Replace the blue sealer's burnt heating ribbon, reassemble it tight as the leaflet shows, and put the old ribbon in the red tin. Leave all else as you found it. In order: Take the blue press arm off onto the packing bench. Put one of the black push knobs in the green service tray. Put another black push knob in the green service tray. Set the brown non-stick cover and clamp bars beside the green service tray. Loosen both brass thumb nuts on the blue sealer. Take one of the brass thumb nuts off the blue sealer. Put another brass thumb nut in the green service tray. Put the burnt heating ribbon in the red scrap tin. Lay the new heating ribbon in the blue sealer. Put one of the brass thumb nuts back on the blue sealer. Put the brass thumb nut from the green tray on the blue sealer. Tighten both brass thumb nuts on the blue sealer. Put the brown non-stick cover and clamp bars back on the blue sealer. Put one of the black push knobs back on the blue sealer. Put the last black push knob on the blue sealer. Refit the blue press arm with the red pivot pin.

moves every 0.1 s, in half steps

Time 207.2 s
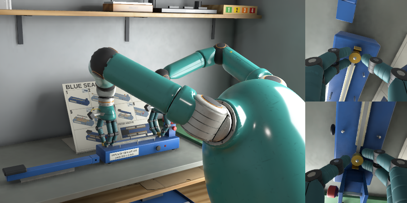C514 R507625611499600499431500573018t500482645i512518646m488517646e572544642 L455625580500600499431501572017t500517644i512484646m488482647e464538511

R500474500 L499476499t500501500i500498500m500499500
R500460500m500499500 L499462499t500502501i500498501
R500454500t500499500i500501500m500501500 L500454500t500503502i500498501m500499500
R500456500t500498500m500502500 L500456500t500502501i500498501
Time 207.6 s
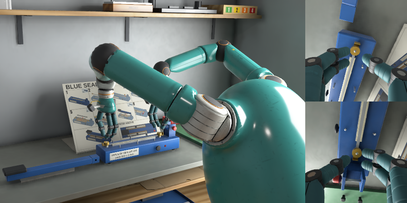C514 R507616611499600499431500572019t500482645i512518646m488517646e573541642 L455616580500600499431501572021t500519645i512482646m488481647e465535510

R500466500 L500464500
R500480500m500502501 L500480500t500501500
L500494500
Ri500501501
hold
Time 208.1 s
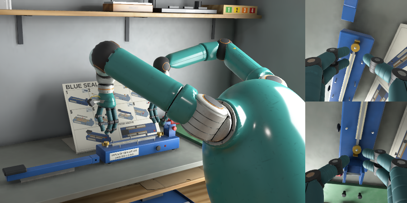C514 R507612611499600499431500572022t500480645i512519647m488519647e574539641 L455613580500600499431501572022t500521645i512481647m488481647e466533509

Rt500499501
Rt500492503i500508502m500508502
Rt500477505i500525504m500525504
Rt500461503i500538502m500543502
Rt500456499i500546498m500546498
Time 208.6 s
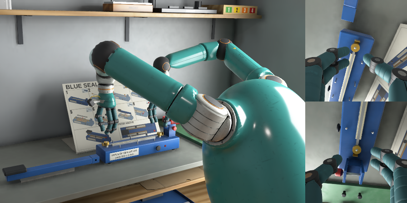C514 R507612611499600499431500572063t500460650i512540651m488541651e574539641 L455613580500600499431501572022t500521645i512481647m488481647e466533509

Rt500467497i500534496m500533496
Rt500482496i500520496
Rt500490497
Rt500495498
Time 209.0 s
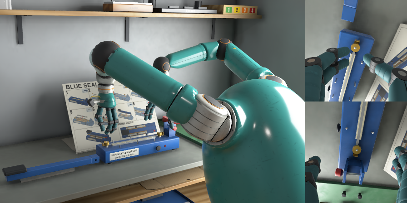C514 R507613611499600499431500572126t500427647i512573647m488573647e574539641 L455613580500600499431501572022t500521645i512481647m488481647e466533509

R503500503t500502498i500497499m500497499 L499500499500502500500
R522494515500502500500t500512500i500489500m500489500 L495496488500514500500
R542486529500504500500i500489500 L489492475500530500500
R560488540500504500500t500511500i500489500m500490500e565490520 L480488456501552499500
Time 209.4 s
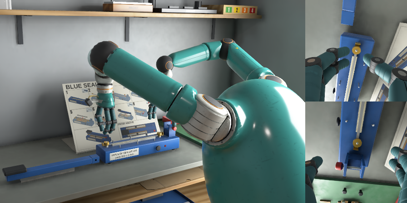C514 R511611615499600499432500573112t500434646i512564647m488564647e579538644 L453612577500600499439501580022t500521645i512481647m488481647e465533506

R568496547500504497500t500508499i500489499m500490499 L472484442501570499500
R571500550500504497500i500489499m500490499 L469484434500576500500
R572500551501504499500t500505500i500489500m500490500 L471486437499572499500e488504438
R572504551500506500500t500506500i500488498m500488499 L479488455499556499500e496498456
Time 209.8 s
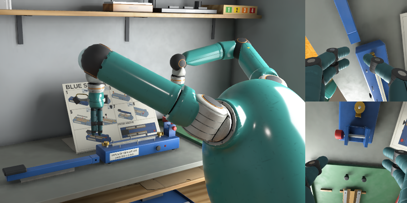C514 R527611625500600499434500576092t500443645i512552646m488553647e597538648 L447609564501600499488501599022t500521645i512481647m488481647e461534492

R574508550t500507500i500487493m500488495 L486490472500538500500e497500473
R572514551500504497500t500508500i500487490m500488492 L494496487500520500500
R571520550500506497500t500509499i500487486m500487485
R568522547t500509496i500489490m500489488
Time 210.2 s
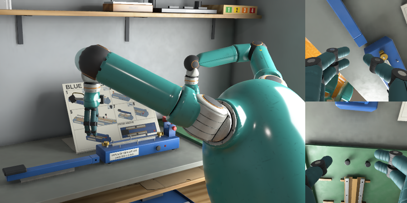C514 R542613636500600499437501578067t500451645i512535637m488536639e614542650 L445608560501600499507501600022t500521645i512481647m488481647e460535488

R569526548501504499500t500509493i500490494m500490492
R569526548501504499500t500509489i500491498m500490497
R569526548500504500500t500512487i500494499m500494499
R568526547499504499500t500511491i500495500m500495500
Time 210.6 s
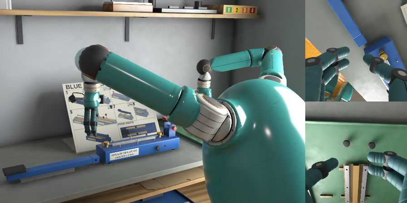C514 R557619646500600499440500580043t500464635i512524631m488525631e631546648 L445608560501600499506501600022t500521645i512481647m488481647e461535488

R568526547500506497500t500509495m500496500
R568526547501506499500t500506498i500498500m500497500
R568526547500504500500t500505500
R569526548500504500500t500504500
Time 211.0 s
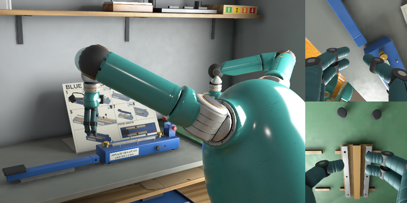C514 R572625657500600499443501582030t500474629i512521631m488521631e643549643 L445608560501600499506501600022t500521645i512481647m488481647e460535488

R569526548501504499500t500505499i500498499m500499499
R569526548501504499500t500503500i500499500m500499500
R568526547500504500500t500502499i500498499m500498499
R557524540500504500500t500500501i500501500m500500501
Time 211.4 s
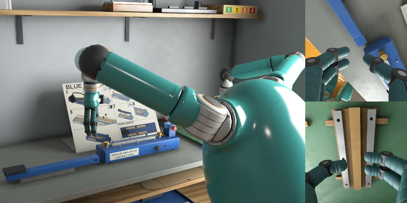C514 R587630667500600500445501584025t500478629i512520630m488520630e652551638 L445608560501600499506501600022t500521645i512481647m488481647e460535488

R546520531e519510488
R527512519501502499500
hold
hold
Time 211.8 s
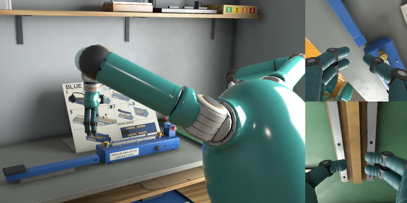C514 R594633672501600500447500585026t500478630i512521630m488521631e655552636 L445608560501600499506501600022t500521645i512481647m488481647e460535488

L499500499
hold
hold
hold
R500518500499500501500
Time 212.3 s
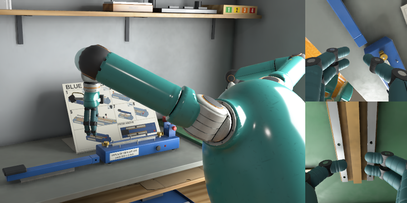C514 R594633671501600500447500585026t500478630i512521630m488521631e655552636 L445608560501600499506501600022t500521645i512481647m488481647e460535488

R500534503497498503500
R500534503
R500524500
R500512497
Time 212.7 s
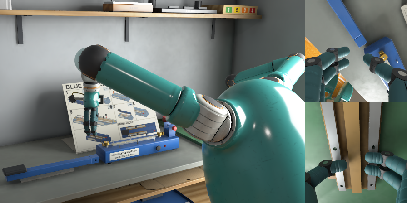C514 R594640672500600499446501584026t500478630i512521630m488521631e653552638 L445608560501600499506501600022t500521645i512481647m488481647e460535488

hold
R500500500
hold
Rt500505500i500496501m500495500
hold
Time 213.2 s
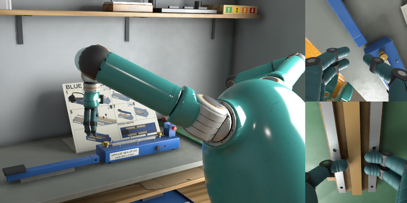C514 R594640672500600499446501584022t500480630i512520631m488519631e653552638 L445608560501600499506501600022t500521645i512481647m488481647e460535488

Ri500495500m500494499
Rt500504500i500495500m500494500
Ri500495500m500495500
Rt500498500i500495500m500495500
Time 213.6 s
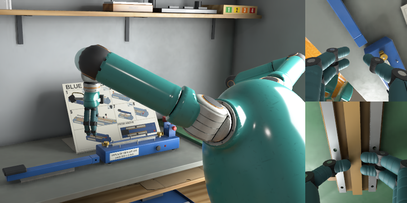C514 R594640672500600499446501584013t500483630i512514631m488514631e653552638 L445608560501600499506501600022t500521645i512481647m488481647e460535488

Ri500495500m500500499
Ri500494499m500500499
Rt500501499i500499499m500499499
Rt500505498i500498499m500496499
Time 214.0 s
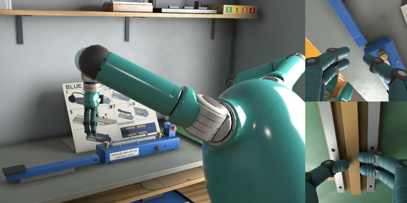C514 R594640672500600499446501584014t500481630i512511631m488513630e653552638 L445608560501600499506501600022t500521645i512481647m488481647e460535488

hold
Ri500498499
Rt500505498
Ri500497498m500496498
Rt500506497i500496498
hold
R500496500t500507497m500495498
R500490500
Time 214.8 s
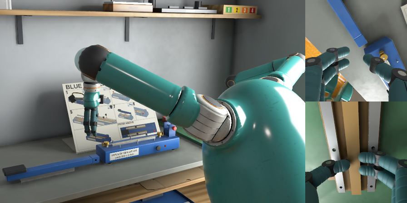C514 R594639672500600499446501584012t500482630i512512631m488512631e653552638 L445608560501600499506501600022t500521645i512481647m488481647e460535488

R499490501t500509496i500494497m500493497
hold
R500498500t500510495i500492496m500491496
hold
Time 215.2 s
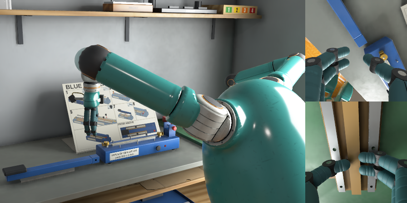C514 R594638672500600499446501584012t500482631i512512631m488512631e653552637 L445608560501600499506501600022t500521645i512481647m488481647e460535488

R500498500
R500490500t500512493i500492495m500491495
R500480500
R495468497
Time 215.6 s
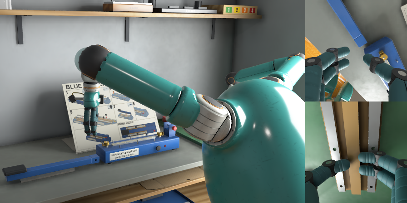C514 R594635672500600499446501584012t500482631i512511631m488511631e654552637 L445608560501600499506501600022t500521645i512481647m488481647e460535488

R488458492t500513492i500491495m500490495
R471460483
R456468472t500514491i500490495m500489494
R447474464500500500500
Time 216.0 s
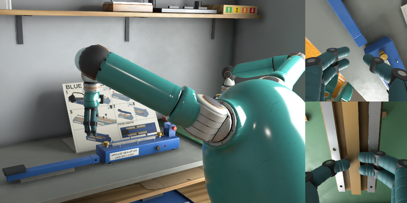C514 R586627667500600499446501584012t500482631i512511631m488511631e653551637 L445608560501600499506501600022t500521645i512481647m488481647e460535488

R447478464t500515490i500489494m500488493
R445480466
R447480464
R446480463
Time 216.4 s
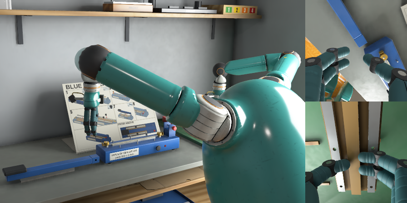C514 R575623659500600499446501584012t500482631i512511631m488511631e647550641 L445608560501600499506501600022t500521645i512481647m488481647e460535488

R446480463
R444480464
R445480466e455482516
R447480464
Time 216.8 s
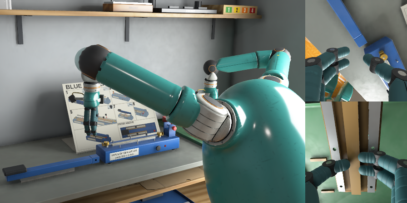C514 R563619651500600499446501584012t500482631i512511631m488511631e637547646 L445607560501600499506501600022t500521645i512481647m488481647e460535488

R447478464
R447480464500502500500
R444478464
R446482463
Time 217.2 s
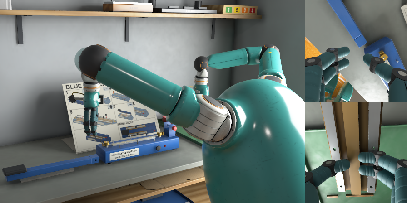C514 R551614643500600499447501585012t500482631i512511631m488511631e626544648 L445608560501600499506501600022t500521645i512481647m488481647e460535488

R446484463
R444486464
R443490463e436482500
R444494461
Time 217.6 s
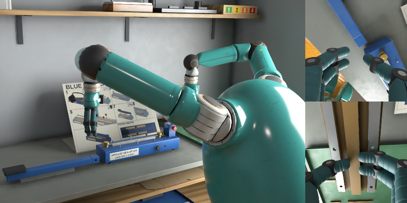C514 R539612635500600499447501585012t500482631i512511631m488511631e612541649 L445608560501600499506501600022t500521645i512481647m488481647e460535488

R444494461
R444496461
R443498463
R444498461
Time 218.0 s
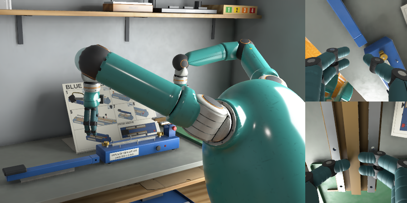C514 R528611628500600499447501585012t500482631i512511631m488511631e598539648 L445608560501600499506501600022t500521645i512481647m488481647e460535488

R444498461
R446496463e436492482
R446496463e438488478
R443498463t500516489i500490495
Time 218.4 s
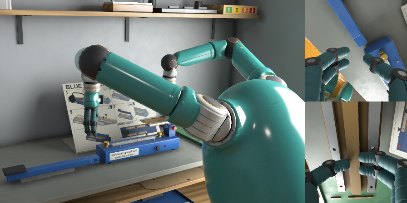C514 R514611618501600499447501585012t500482631i512511631m488511631e584538645 L445607560501600499506501600022t500521645i512481647m488481647e460535488

R443500463
R444504461
R444504461
R444506461
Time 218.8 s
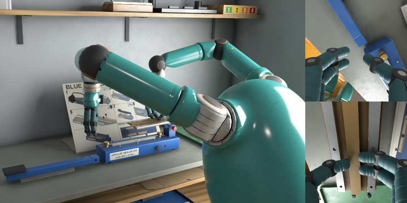C514 R502612610501600499447502585012t500482631i512511631m488511631e571539640 L445608560501600499506501600022t500521645i512481647m488481647e460535488

R446510463
R446510463e445506466
R446512463e446508463
R450520464e450518467
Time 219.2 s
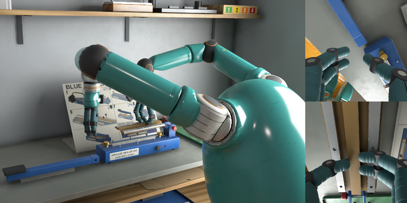C514 R490614602501600499447502585012t500482631i512511631m488511631e558541632 L445607560501600499506501600022t500521645i512481647m488481647e461534488

R459532469e456522472
R475536484e473520484
R490532495e489516496
R500520500e496510501
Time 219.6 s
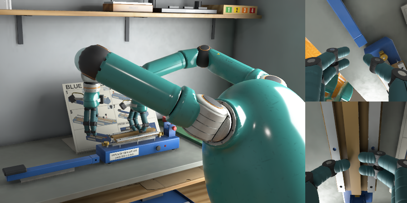C514 R485622599501600499447502585012t500482631i512511631m488511631e552545628 L445608560501600499506501600022t500521645i512481647m488481647e460535488

hold
hold
R500500500
hold
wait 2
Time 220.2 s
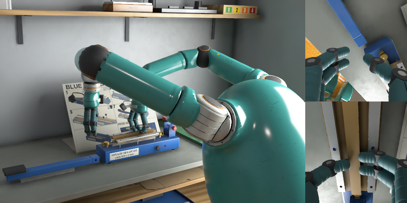C514 R485622599500600499447501585012t500482631i512511631m488511631e552546628 L445608560501600499506501600022t500521645i512481647m488481647e460535488

R499504501495502497500
R497510503490502498500
R497510503492500499500
R498506504494500500500
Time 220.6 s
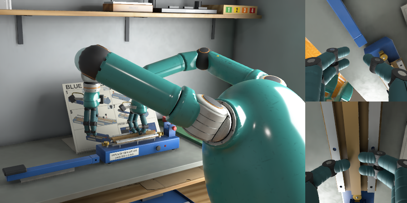C514 R485624599501600493447507585012t500482631i512511631m488511631e552548629 L445608560501600499506501600022t500521645i512481647m488481647e460535488

R499506501
R500510500
R501512499
R501512499
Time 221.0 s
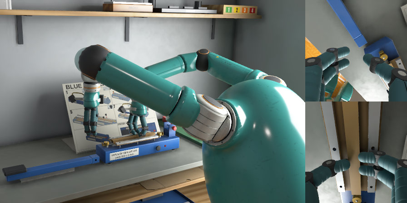C514 R485625599502600493448507585012t500482631i512511632m488511631e551549630 L445608560501600499506501600022t500521645i512481647m488481647e460535488

R500512500
R500512500
R500512500
R500512500
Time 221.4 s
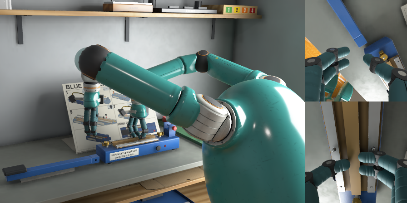C514 R485629599502600493448507585012t500482631i512511632m488511631e551551630 L445608560501600499506501600022t500521645i512481647m488481647e460535488

R500508500
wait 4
Rt500508495i500495498m500494497
Rt500499500i500499500m500499500
Rt500498500i500502500m500501500
Rt500497500i500503500m500503500
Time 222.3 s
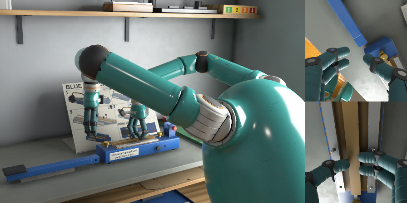C514 R485629599501600493448507585013t500481631i512512631m488511631e551551630 L445608560501600499506501600022t500521645i512481647m488481647e460535488

Rt500496500i500505500m500505500
Rt500494500i500509500m500508500
Rt500498499i500507499
Rt500500499
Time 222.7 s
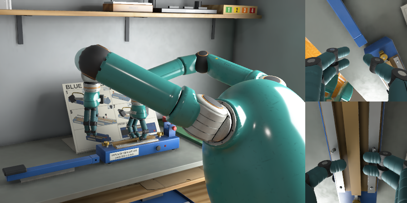C514 R485629599502600493448507585025t500476630i512519631m488519631e551552630 L445608560501600499506501600022t500521645i512481647m488481647e460535488

Rt500502499
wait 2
Rt500501500
hold
R500498500i500499500
